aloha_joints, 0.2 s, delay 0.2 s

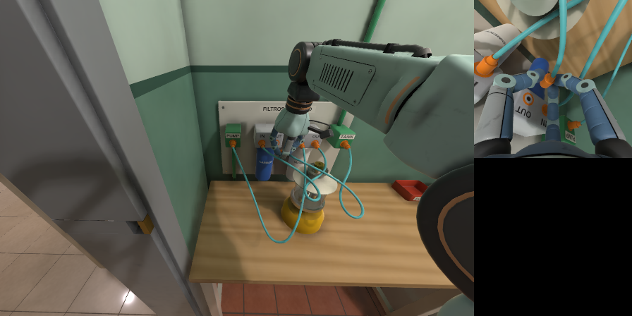R joints -10 8 63 -1 86 -103, 537 84 251, 15 5 -99, -38 93 -1, 12, tips 0 -21 146, 4 5 146, -12 7 146. Torso joints 21. Base. Camera 111 213 523, 82 3 -57, 4 -100 0
[-0.175, 0.148, 1.102, -0.017, 1.496, -1.793, 0.09, 0.000, -0.021, 0.146, 0.004, 0.005, 0.146, -0.012, 0.007, 0.146, 0.021, 0.000, 0.000, 0.000]

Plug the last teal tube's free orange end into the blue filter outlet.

[-0.210, -0.008, 1.297, -0.043, 1.211, -1.595, 0.00, 0.000, -0.012, 0.142, 0.001, -0.005, 0.141, -0.012, 0.005, 0.146, 0.021, 0.000, 0.000, 0.000]
